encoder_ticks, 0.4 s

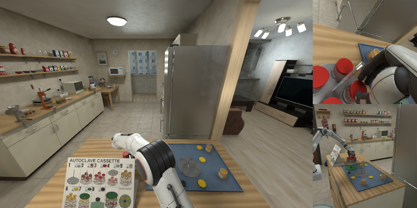R joints -38 41 81 -62 67 82, 680 321 102, 0 0 -100, 79 -62 0, 28, tips 21 42 177, 34 90 178, 9 91 178, -14 57 94, -30 55 85. Torso joints 574. Base. Camera 35 158 819, 93 0 -37, 0 -100 0
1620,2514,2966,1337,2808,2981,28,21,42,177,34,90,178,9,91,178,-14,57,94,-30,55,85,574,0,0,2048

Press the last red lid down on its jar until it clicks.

1620,2520,2968,1335,2801,2991,14,21,49,176,33,83,178,9,84,178,-14,57,93,-30,56,84,574,0,0,2048
